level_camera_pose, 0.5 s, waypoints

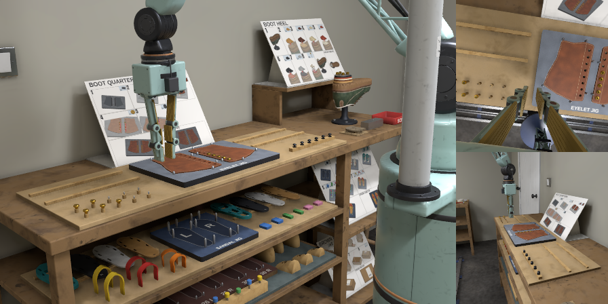R -183 370 1410, 1 100 2, 72 -2 69, 25. Camera 477, -1 26 97, 100 2 0
R454592603501600502572498569025

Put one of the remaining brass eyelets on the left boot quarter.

R433599560500600500572500569025
